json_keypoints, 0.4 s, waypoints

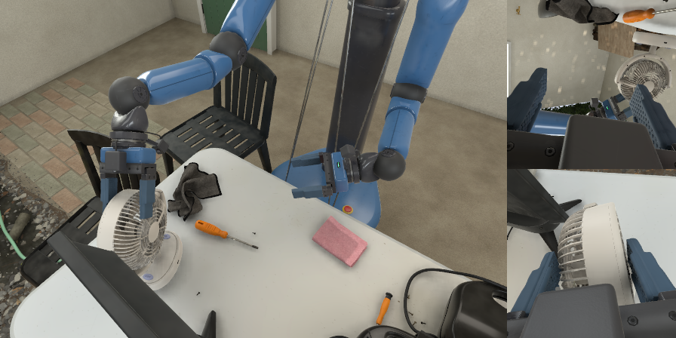R 845 -79 257, 63 41 -67, 43 -89 -14, 75. L 490 93 128, 54 -81 -22, 83 55 0, 94. Camera 951 348 754, -50 -44 -75, -61 79 -6
{"right": {"points": [769.5, -127.7, 336.6, 824.6, -36.7, 263.5, 864.8, -121.3, 249.9]}, "left": {"points": [425.4, 190.6, 155.0, 537.4, 124.6, 128.0, 442.8, 61.7, 128.1]}}

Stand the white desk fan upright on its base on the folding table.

{"right": {"points": [791.2, -133.3, 303.3, 849.3, -47.0, 229.7, 884.8, -123.9, 217.4]}, "left": {"points": [424.7, 190.8, 155.2, 536.7, 124.8, 128.3, 442.1, 62.0, 128.4]}}
